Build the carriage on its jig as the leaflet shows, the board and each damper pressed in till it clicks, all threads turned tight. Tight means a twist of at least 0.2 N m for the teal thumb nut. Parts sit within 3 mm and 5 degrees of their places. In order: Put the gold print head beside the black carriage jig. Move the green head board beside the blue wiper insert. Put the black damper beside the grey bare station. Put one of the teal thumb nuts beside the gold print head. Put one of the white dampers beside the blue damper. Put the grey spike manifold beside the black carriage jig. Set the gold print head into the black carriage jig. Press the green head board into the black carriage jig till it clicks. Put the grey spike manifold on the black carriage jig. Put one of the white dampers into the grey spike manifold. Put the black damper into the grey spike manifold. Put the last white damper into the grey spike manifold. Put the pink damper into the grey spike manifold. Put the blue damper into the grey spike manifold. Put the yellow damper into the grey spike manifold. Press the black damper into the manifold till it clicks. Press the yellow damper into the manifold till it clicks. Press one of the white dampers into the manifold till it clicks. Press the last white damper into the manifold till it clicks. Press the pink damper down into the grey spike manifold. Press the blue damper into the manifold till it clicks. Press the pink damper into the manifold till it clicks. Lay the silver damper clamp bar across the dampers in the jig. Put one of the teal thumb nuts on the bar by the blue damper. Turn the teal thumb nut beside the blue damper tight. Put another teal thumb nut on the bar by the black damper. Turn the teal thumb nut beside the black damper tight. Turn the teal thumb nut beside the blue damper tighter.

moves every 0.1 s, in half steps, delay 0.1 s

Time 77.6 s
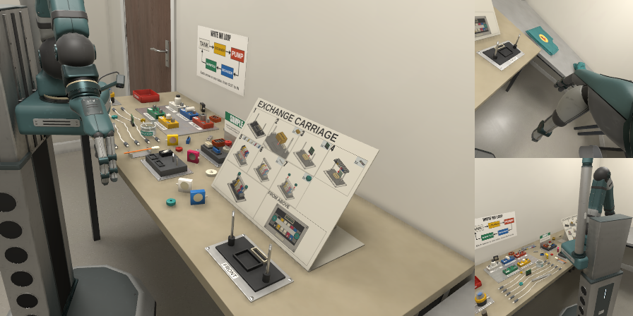C526 R437590416501600500550500414096t515488623i521606624m504606625e391469487

hold
Rm500498500
Ri498500500m500481499
Ri496500500m500456485
Ri495500500m501444462
Rm502457456
Ri498500500m502481468
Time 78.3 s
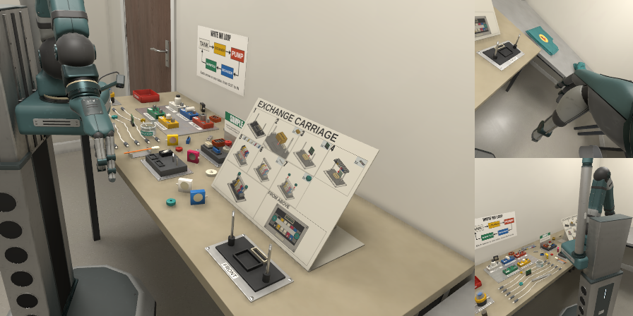C526 R437590416501600500550500414077t515488623i517605624m505554601e391469487

hold
Rm501499493
Rt500501500i499499500m500500495
R510496515503496501500t500511501i499489501
R522490538507488503500t500514501
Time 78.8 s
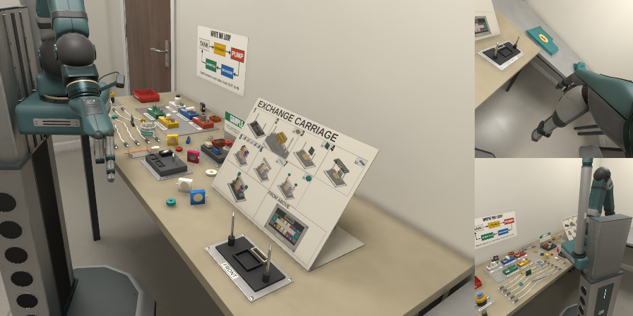C526 R437589417500600501550500414070t515489623i515604624m506544575e391469487

R539484565510480505500t500515501i500486501
R552480588514474507500t500508501i500492501m500500499
R560480601515468509500t501525499i502474499m500500497
R563480609513466509500t500510500i500492500m500500499
R565482615509464506500t501526496i502477497m500500498
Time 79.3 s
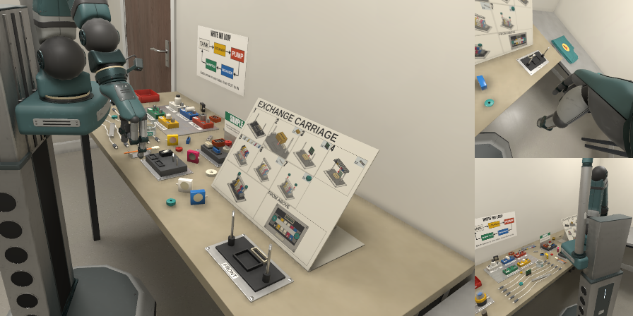C526 R448585437492599510568512428033t516514625i516578626m506544573e386468495

R562484619508462505500t499489500i499512500m500500502
R560488623507462503500
R558490624504462500500
R554494629503460498500
R551498631503460493500
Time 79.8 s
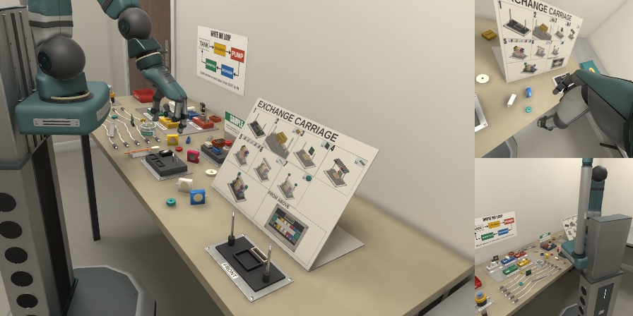C526 R463581467485598510588517456043t515507625i515587626m506544574e382468499

R546502632502462489500
R542504632501462487500
R539508634503464486500
R538510633505466485500
R535514632505466482500
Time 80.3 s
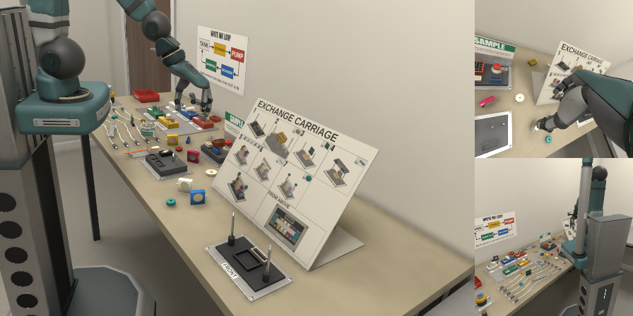C526 R474582499492599506599509489045t515506625i515587625m506544574e384468497

R532518631507468481500
R532522631507470481500
R531526630508472483500
R529530626509474485500
R531532625509476485500
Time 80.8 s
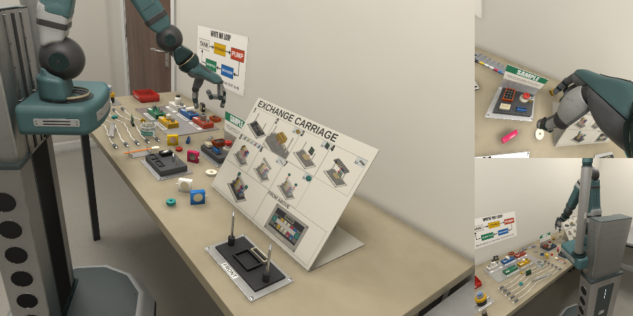C526 R484588531505599510598493517045t515506625i515587625m506544574e398469501

R529536624509478487500
R528540622507478493500
R530542621505480497500
R532546620504482500500
R535550618502484503500
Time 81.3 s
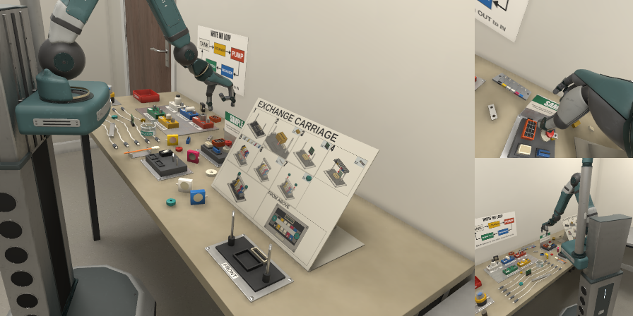C526 R492598563509598516592486536045t515506625i515587625m506544574e418477515

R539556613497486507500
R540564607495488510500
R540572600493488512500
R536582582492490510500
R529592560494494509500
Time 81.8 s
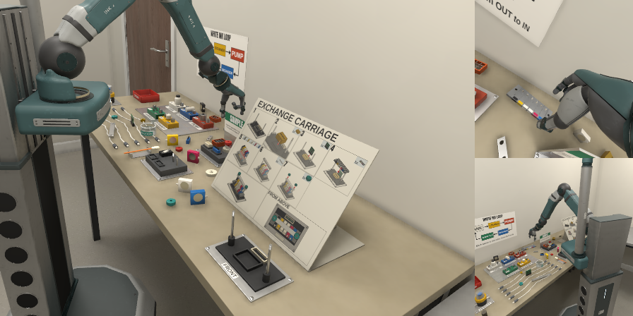C526 R503615590498599512588496548045t515506625i515587625m506544574e434493533

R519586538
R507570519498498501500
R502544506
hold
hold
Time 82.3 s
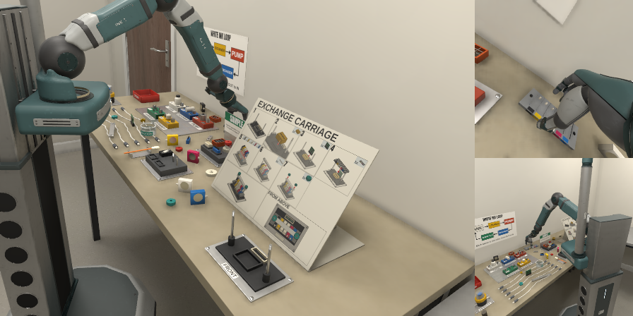C526 R506632597494599509587501550045t515506625i515587625m506544574e443510542

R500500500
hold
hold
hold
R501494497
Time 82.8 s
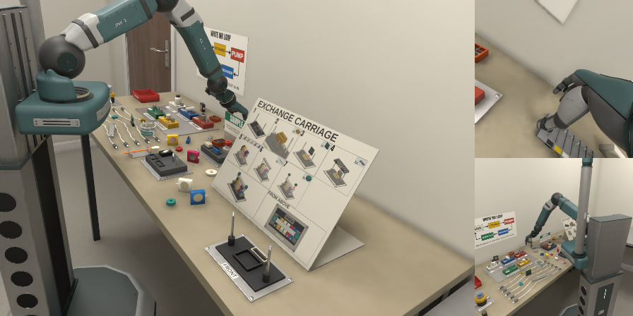C526 R506632597495599509587500550045t515506625i515587625m506544574e443511542

R500472496
R498446489502502499500
R497424469502504499500
R503410448501506497500
R518408436496508500500
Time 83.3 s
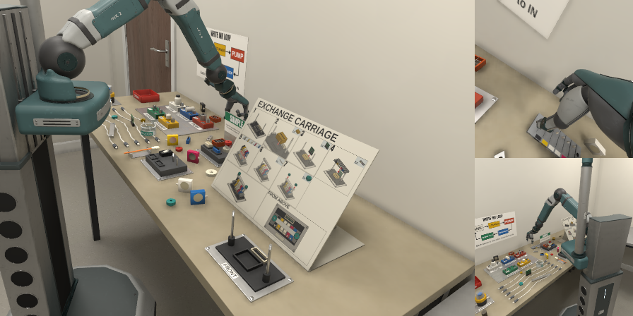C526 R506620593496599510588499548045t515506625i515587625m506544574e440502538

R533412429490508506500
R536424420484508512500
R531438411482506516500
R519462404482506516500
R508484402485504514500
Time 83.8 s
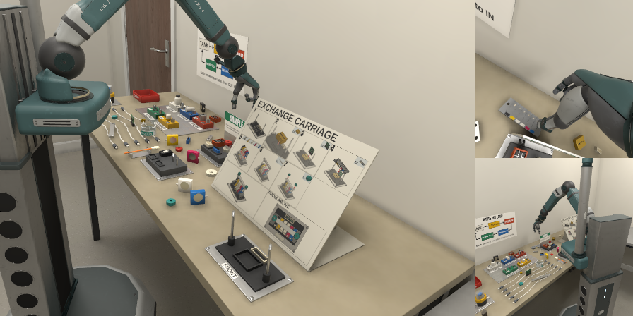C526 R512599572488599499590511541045t515506625i515587625m506544574e434489525

R500500419488502510500
R498504442493502507500
R499504469
R501502487498500501500
hold
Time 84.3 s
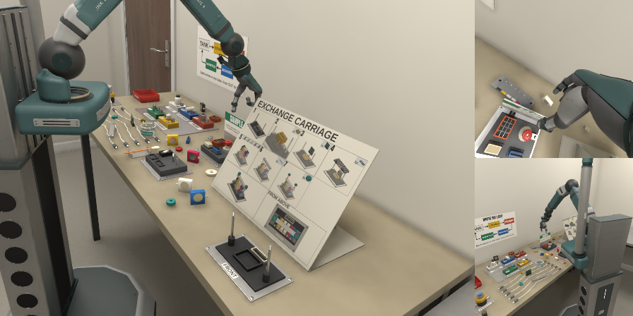C526 R512599556481598492590520538045t515506625i515587625m506544574e434487518

hold
hold
R500492500e500494500
R500480500e500482500
R500468500e500468500
R500458500e500460500
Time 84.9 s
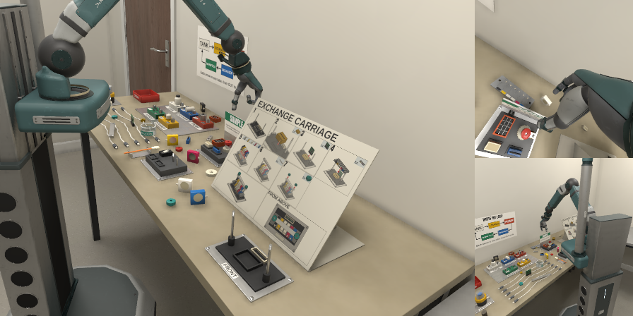C526 R512596556481598492590521538045t515506625i515587625m506544574e434485518

R500448500e496454498
R500448500e496454498
R500456500e500458500
R500460500e501460502
R500460500e500460500
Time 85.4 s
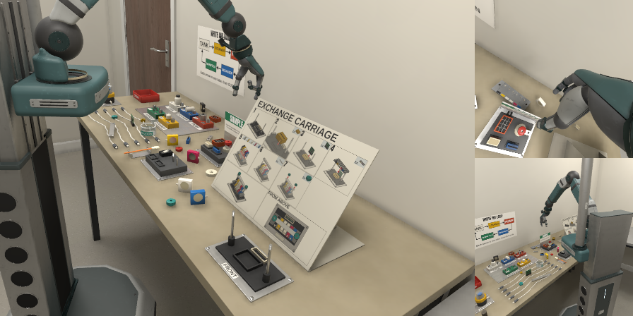C526 R512583556481598492590521538045t515506625i515587625m506544574e433473518

R500462500e501462502
R500462500e503462501
R500462500e501460502
R500458500e500458500
R499458498e500458500
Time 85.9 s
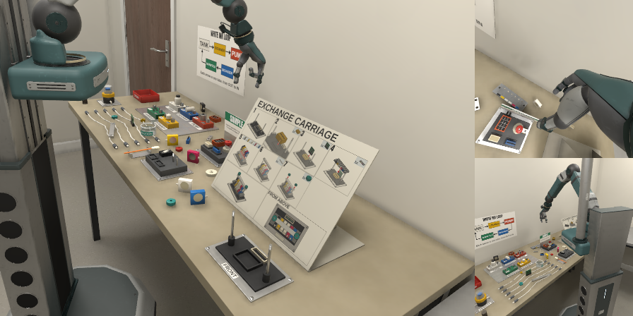C526 R512573556481598492590521538045t515506625i515587625m506544574e433462518

R500456500e500458500
R500458500e500460500
R500466500e503462501
R500478500e507470503
Re506484501
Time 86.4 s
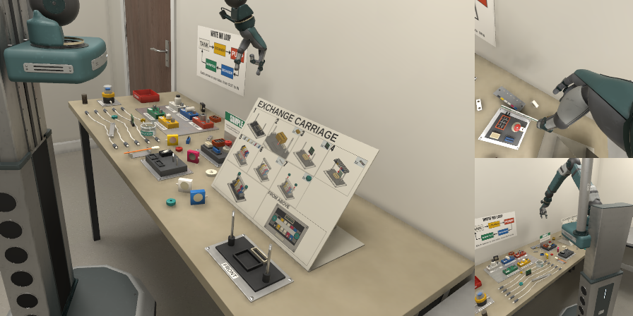C526 R512562556481598492590521538045t515506625i515587625m506544574e433451518

hold
hold
hold
hold
R509516487497488488500t500504500i500495500
R518538476495478474500
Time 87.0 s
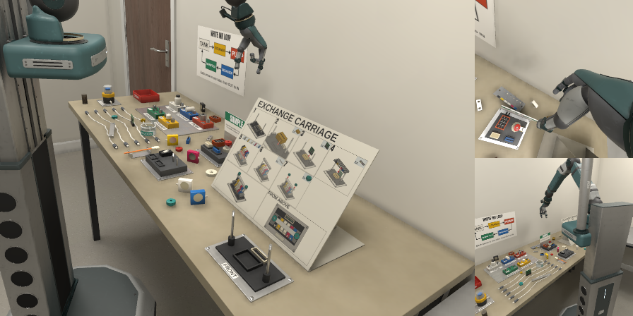C526 R512562556481598492590521538045t515506625i515587625m506544574e434449518

R525560465491468460500
R532576458485462450500t500503500i500497500
R537586450480462446500t500503500
R539592449474464445500t500504500i500495500m500500499
R540594448471470452500t501516498i501483498m500500497
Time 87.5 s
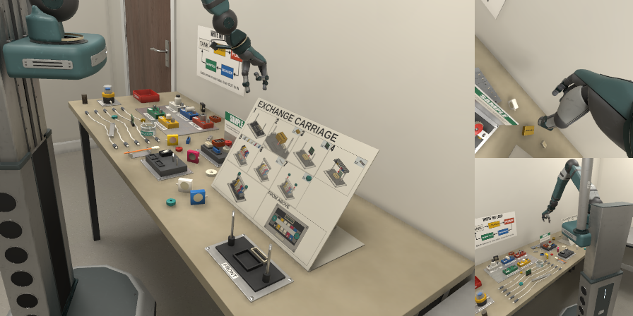C526 R521578546521596481578495563037t515511625i515581625m506544574e442456518

R542596447470476460500t501504500i501495500m500500499
R545594448471482469500t500497500i500505500m500500501
R546594446473488477500
R546594446477492486500
R543596449480496494500t500498500
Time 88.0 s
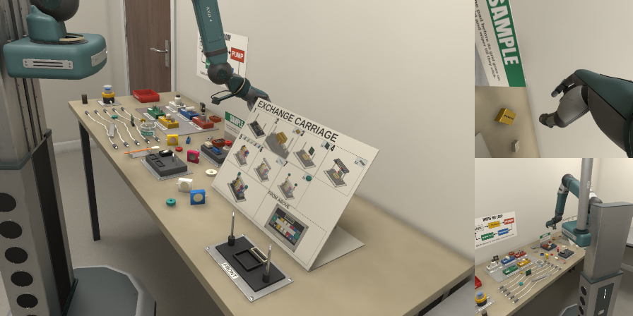C526 R534603532556576466560491580032t515514624i515579625m506544574e460480517

R533592460486498500500
R522588472491500501500
R511572484
R505552492
R502528499500500500500
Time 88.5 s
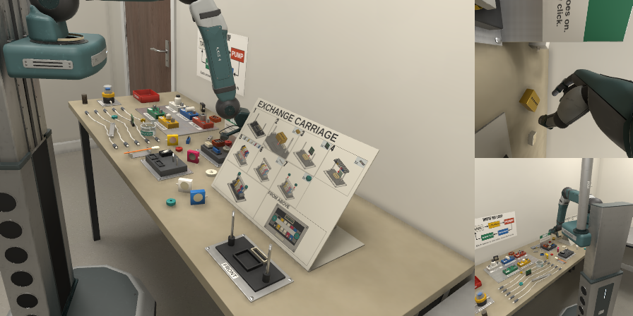C526 R542628522558570458559500581035t515512624i515581625m506544574e468506513

hold
hold
hold
R500508500t500506500i500495500
R501518502499500503500
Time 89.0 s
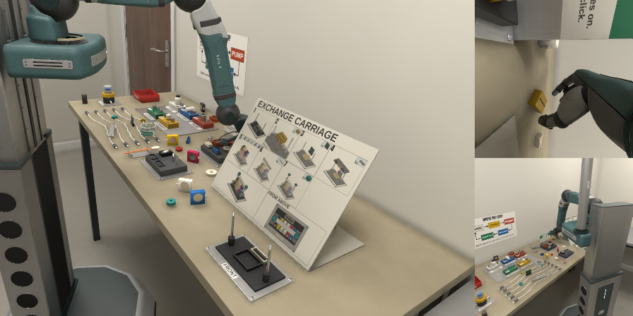C526 R542630522558570458559500581035t515513624i515581625m506544574e468507513

R501520502i500495500
R500516500t500504500i500495500
R498512501t500504500i500495500
R498508501t500504500i500495500
R500504500t500504500i500495500
